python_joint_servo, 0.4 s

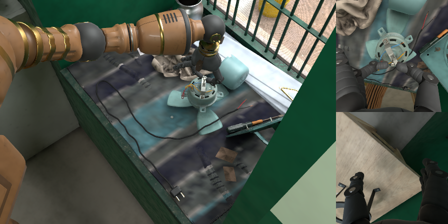R joints 26 0 89 0 -115 -90, 579 -237 276, 0 0 -100, 0 100 0, 126, tips 0 -75 145, 23 74 147, 0 74 147, -23 74 147. L joints 17 43 60 41 -84 130, 485 618 169, 0 0 -100, 86 -50 0, 14, tips 0 17 129, 23 -101 131, 0 -15 131, -23 -103 129. Torso joints 888. Camera 445 -69 1093, -6 51 -86, 99 11 0
right.servo_j([0.457, 0.000, 1.551, -0.001, -2.008, -1.571])
right.gripper.move(0.126)
right.move_thumb(0.000, -0.075, 0.145)
right.move_index(0.023, 0.074, 0.147)
right.move_middle(0.000, 0.074, 0.147)
right.move_ring(-0.023, 0.074, 0.147)
left.servo_j([0.294, 0.755, 1.044, 0.720, -1.471, 2.260])
left.gripper.move(0.014)
left.move_thumb(0.000, 0.017, 0.129)
left.move_index(0.023, -0.101, 0.131)
left.move_middle(0.000, -0.015, 0.131)
left.move_ring(-0.023, -0.103, 0.129)
torso.move(0.888)

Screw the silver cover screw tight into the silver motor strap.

left.servo_j([0.298, 0.753, 1.038, 0.718, -1.470, 2.268])
left.gripper.move(0.005)
left.move_thumb(0.000, 0.012, 0.129)
left.move_index(0.023, -0.103, 0.129)
left.move_middle(0.000, -0.010, 0.131)
